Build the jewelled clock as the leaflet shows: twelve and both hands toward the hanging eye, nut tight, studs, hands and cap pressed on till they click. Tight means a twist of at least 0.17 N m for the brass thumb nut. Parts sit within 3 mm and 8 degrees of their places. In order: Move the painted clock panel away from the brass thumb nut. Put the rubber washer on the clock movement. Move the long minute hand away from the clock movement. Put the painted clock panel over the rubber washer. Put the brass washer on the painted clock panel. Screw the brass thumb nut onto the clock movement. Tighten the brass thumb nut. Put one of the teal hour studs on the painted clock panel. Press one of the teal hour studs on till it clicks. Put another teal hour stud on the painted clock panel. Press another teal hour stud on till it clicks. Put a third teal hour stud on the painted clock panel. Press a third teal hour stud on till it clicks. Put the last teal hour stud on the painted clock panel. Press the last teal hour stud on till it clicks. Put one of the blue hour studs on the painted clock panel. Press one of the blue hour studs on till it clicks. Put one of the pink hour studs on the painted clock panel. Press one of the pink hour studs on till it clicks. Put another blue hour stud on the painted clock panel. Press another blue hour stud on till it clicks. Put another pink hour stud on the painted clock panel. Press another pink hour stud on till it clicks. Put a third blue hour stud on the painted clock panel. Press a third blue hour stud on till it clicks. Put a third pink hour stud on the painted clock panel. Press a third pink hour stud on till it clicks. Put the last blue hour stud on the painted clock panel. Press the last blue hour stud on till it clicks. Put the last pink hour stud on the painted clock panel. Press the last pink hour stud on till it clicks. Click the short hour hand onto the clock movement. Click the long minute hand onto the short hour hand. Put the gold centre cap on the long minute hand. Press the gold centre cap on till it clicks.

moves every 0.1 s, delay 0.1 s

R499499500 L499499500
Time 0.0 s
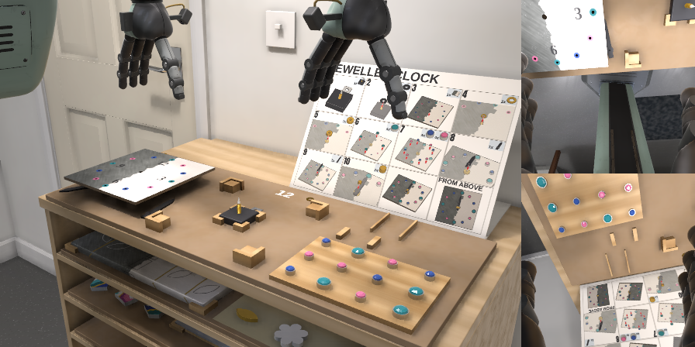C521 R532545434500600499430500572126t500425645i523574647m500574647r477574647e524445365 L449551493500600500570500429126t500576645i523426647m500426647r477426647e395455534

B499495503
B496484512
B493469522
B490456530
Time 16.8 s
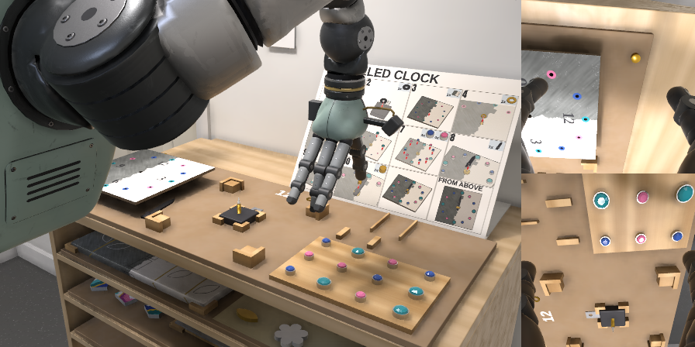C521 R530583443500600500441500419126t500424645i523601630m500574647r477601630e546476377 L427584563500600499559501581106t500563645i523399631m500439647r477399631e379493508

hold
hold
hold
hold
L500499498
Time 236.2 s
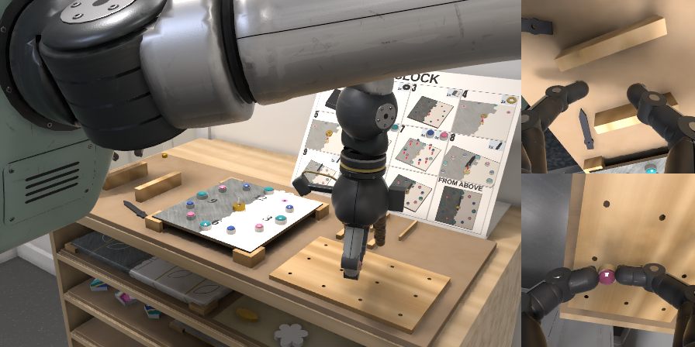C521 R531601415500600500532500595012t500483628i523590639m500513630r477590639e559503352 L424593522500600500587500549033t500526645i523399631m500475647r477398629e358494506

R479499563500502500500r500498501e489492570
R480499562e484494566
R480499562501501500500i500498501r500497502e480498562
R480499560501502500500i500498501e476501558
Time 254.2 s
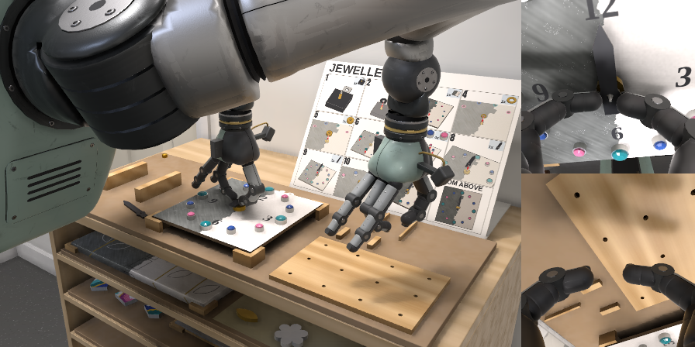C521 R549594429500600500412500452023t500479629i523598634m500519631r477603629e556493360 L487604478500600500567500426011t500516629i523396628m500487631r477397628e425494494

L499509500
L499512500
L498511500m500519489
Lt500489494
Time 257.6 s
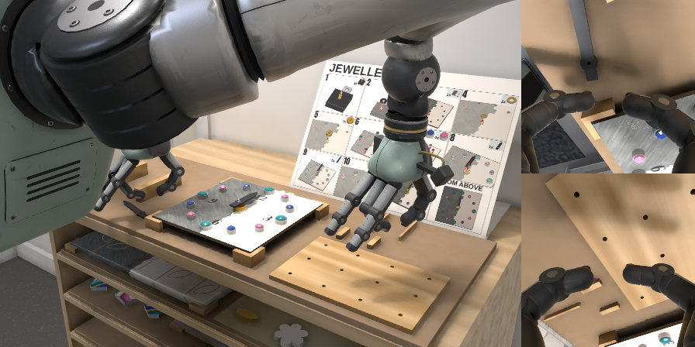C521 R549594429500600500412500452023t500479629i523598634m500519631r477603629e556493360 L442604484500600500586500551021t500521629i523397629m500482630r477397629e384499510

L488506501500489500500
hold
hold
hold
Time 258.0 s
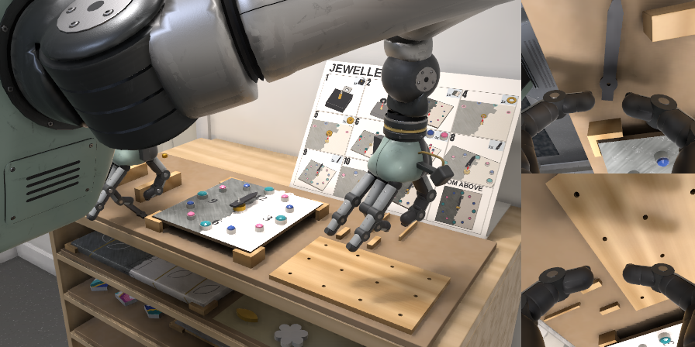C521 R549594429500600500412500452023t500479629i523598634m500519631r477603629e556493360 L438607485500600500578500563021t500521629i523397629m500482630r477397629e379501510

hold
L499505499
L499510499
L500511499
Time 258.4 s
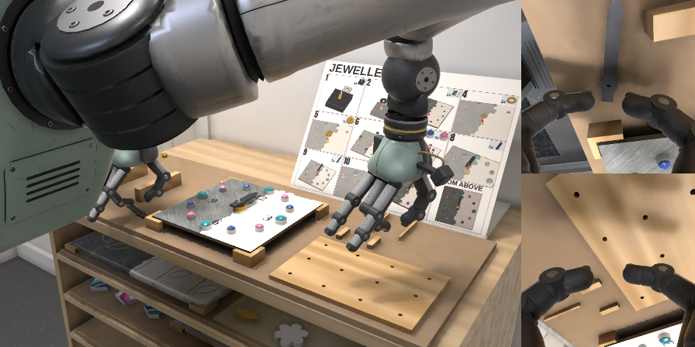C521 R549594429500600500412500452023t500479629i523598634m500519631r477603629e556493360 L438609485500600500578500563021t500521629i523397629m500482630r477397629e379502511

L500511498500500501500
L499510499
L499509499
hold
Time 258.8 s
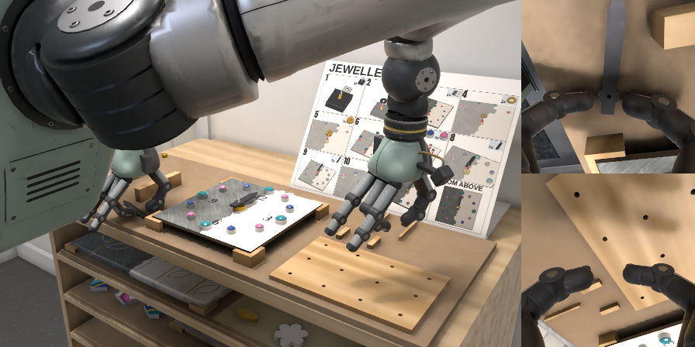C521 R549594429500600500412500452023t500479629i523598634m500519631r477603629e556493360 L438614484499600500578501563021t500520629i523397629m500482630r477397629e382505511

L499501499
hold
Lm500499501
Lt500498501m500501501
Lt500495501m500504501
hold
Lm500505500
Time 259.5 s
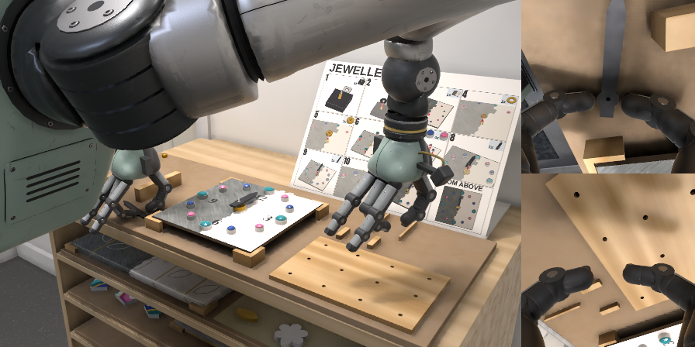C521 R549594429500600500412500452023t500479629i523598634m500519631r477603629e556493361 L438613484499600500578501563018t500518629i523397629m500483631r477397629e382505511

Lt500496500m500505500
Lm500505500
Lt500499499m500504498r500501501
Lt500499498i500502502m500505497r500503503
L499501499t500497498i500503503m500506497r500505504
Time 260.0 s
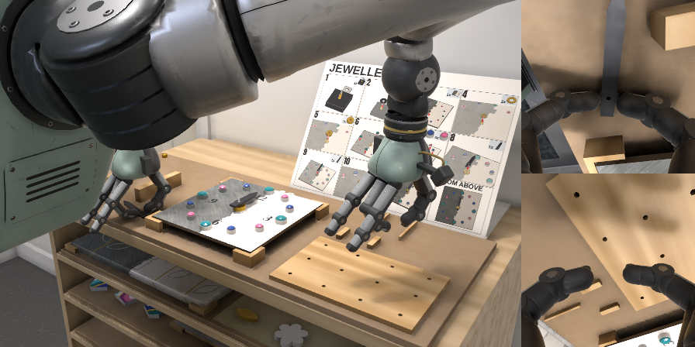C521 R549594429500600500412500452023t500479629i523598634m500519631r477603629e556493361 L438613484499600500578501563013t500516629i523397629m500486631r477398629e382505511

L499497499r500504503
L499492500i500502502
L499485500r500503502
L500479499501501500500t500496498i500502501m500506497r500503503
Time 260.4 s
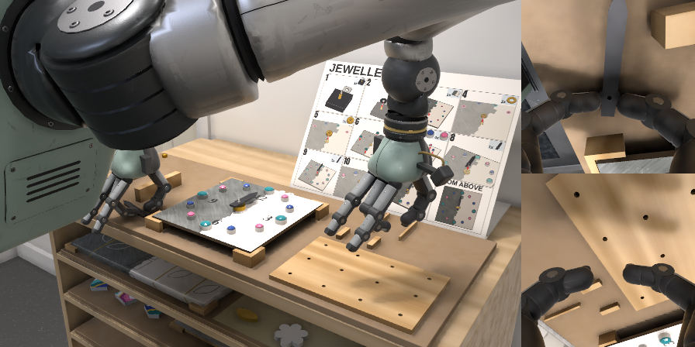C521 R549594429500600500412500452023t500479629i523598634m500519631r477603629e556493360 L438611484499600500578501563012t500516629i523400632m500487630r477402633e381503511

L505474498500505500500
L513473498500511500500t500495498i500502501m500508497r500504503
L525482497500522500500m500509496r500500499e525485494
L536492496500531500500t500494497i500498498r500499499e537489493
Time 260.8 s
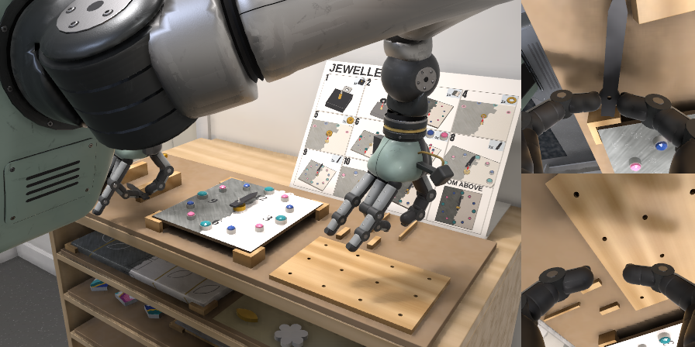C521 R549594429500600500412500452023t500479629i523598634m500519631r477603629e556493360 L441602484499600500583500556012t500516629i523406636m500487630r477405636e382498510

L540497496500534500500t500493496i500497498m500511494r500503502e540493492
L542498496500536500500e541495490
L541498495500536500500t500492496i500498498m500512494r500505503e541497488
L540498495500535499500t500491495m500513493r500504502e537496487
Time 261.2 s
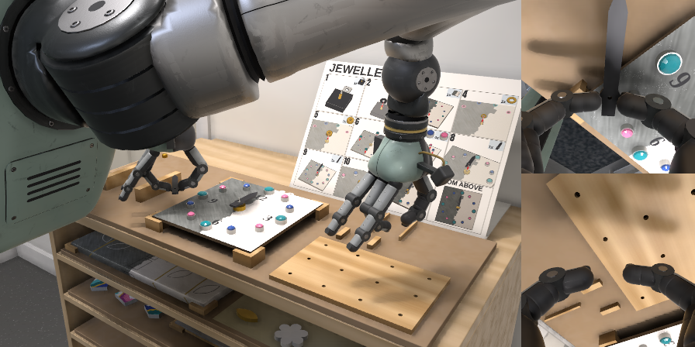C521 R549594429500600500412500452023t500479629i523598634m500519631r477603629e556493361 L459600483499600501600501509012t500516629i523406637m500487630r477408637e399494506

L539498496500535499500i500501500r500504502
L537498496500533499500t500490495i500505503m500515492r500503502
L531498496500527499500t500489494i500507504m500515491r500503502
L523498498500521500500
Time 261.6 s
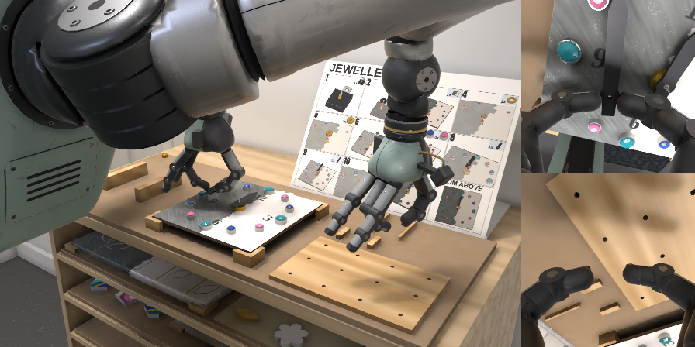C521 R549594429500600500412500452023t500479629i523598634m500519631r477603629e556493360 L476599481499600500591501458012t500516629i523408637m500487631r477413640e415492500

L512499499500512500500t500489493i500506504m500517490r500503502
hold
L498500500500500499500t500488492i500504503m500518488r500503502
hold
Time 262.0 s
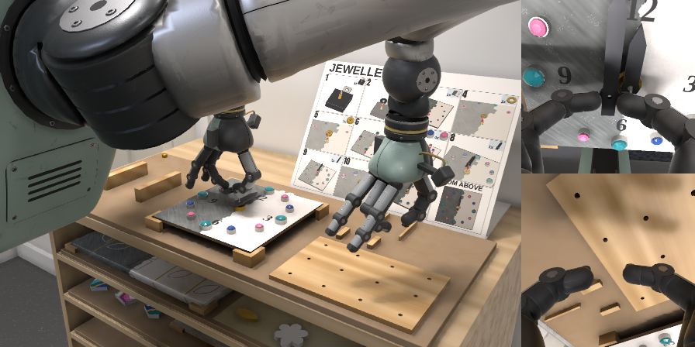C521 R549594429500600500412500452023t500479629i523598634m500519631r477603629e556493361 L483599481499600501581501441011t500516629i523415642m500487631r477416642e420492497

L498499499t500487492i500493495m500519488r500493496
Li500488492r500488492
Li500488492r500488492
Li500488491r500489492
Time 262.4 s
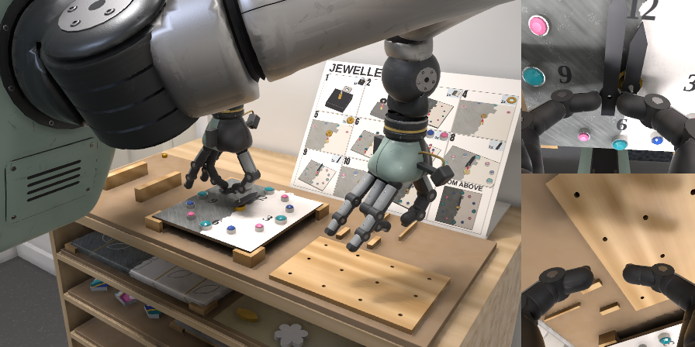C521 R549594429500600500412500452023t500479629i523598634m500519631r477603629e556493360 L483599481499600501581501441011t500516629i523411639m500487631r477411640e420492497

Li500490492r500489491
hold
hold
hold
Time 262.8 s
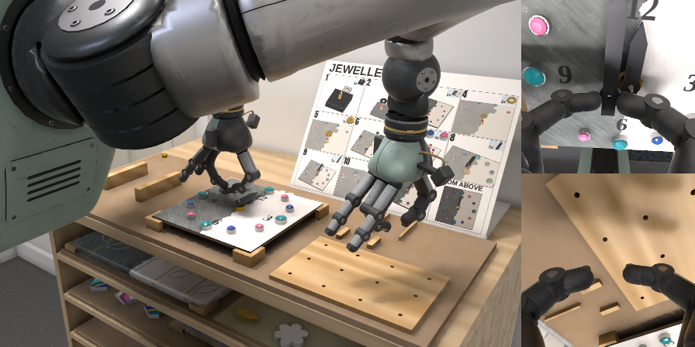C521 R549594429500600500412500452023t500479629i523598634m500519631r477603629e556493360 L483599481499600501581501441011t500516629i523397629m500487631r477397629e420492497

hold
hold
L502500497
L506501494
L508502492
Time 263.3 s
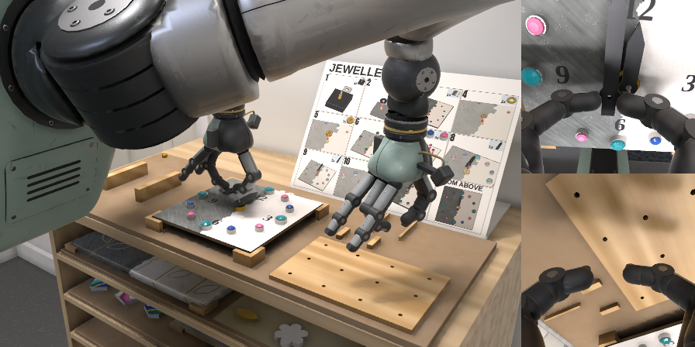C521 R549594429500600500412500452023t500479629i523598634m500519631r477603629e556493360 L484599480499600501581501441011t500516629i523397629m500487631r477396628e422492496

L508502492499500499500
L504503495
L500504498
L498505500
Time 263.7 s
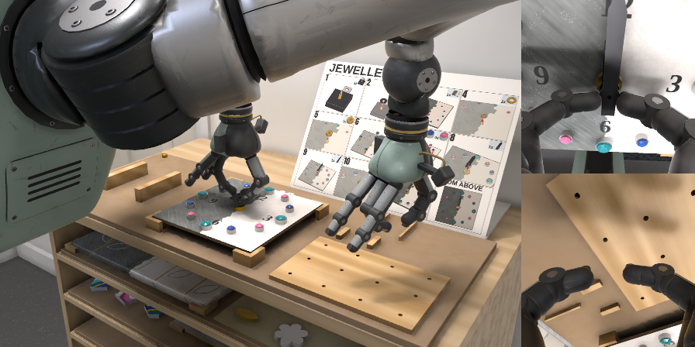C521 R549594429500600500412500452023t500479629i523598634m500519631r477603629e556493360 L487601478500600500581500441011t500516629i523397629m500487631r477396628e424494495

L499505500
L499503500
hold
hold
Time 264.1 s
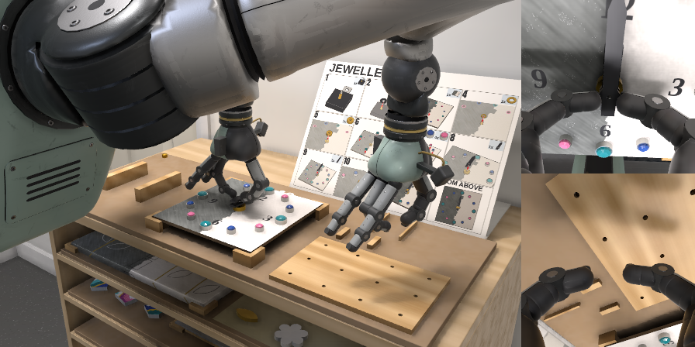C521 R549594429500600500412500452023t500479629i523598634m500519631r477603629e556493361 L487602478500600500581500441012t500516629i523397629m500487631r477396628e424495495

L498500499
L498499499
L499498499500501500500
hold
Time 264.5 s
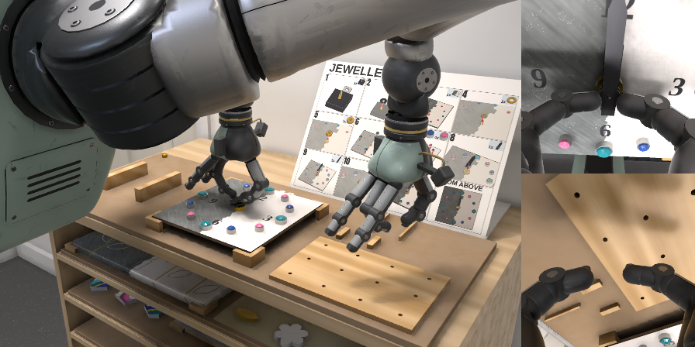C521 R549594429500600500412500452023t500479629i523598634m500519631r477603629e556493361 L487602478500600500581500441011t500516629i523397629m500487631r477396628e424495495

L498500500
L498503500
hold
hold
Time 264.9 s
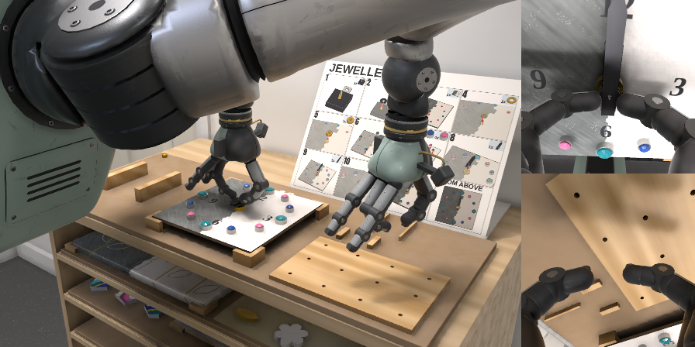C521 R549594429500600500412500452023t500479629i523598634m500519631r477603629e556493360 L487603478500600500580500440011t500516629i523397629m500487631r477396628e424495495

hold
L499503500
L499506500
L498509500
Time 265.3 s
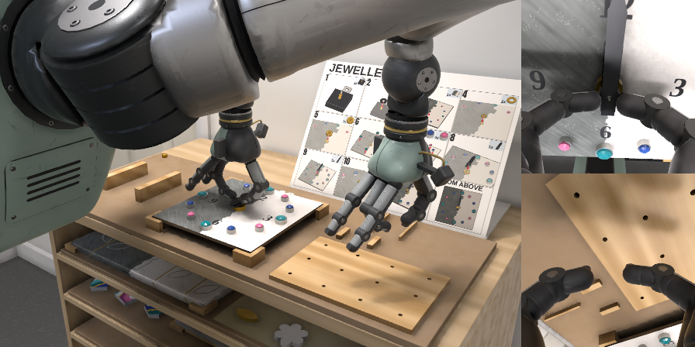C521 R549594429500600500412500452023t500479629i523598634m500519631r477603629e556493361 L487603478500600500580500440012t500516629i523397629m500486631r477396628e424495495

L498512500
L498511500t500490495
L498510500500499501500t500490495m500517492
hold
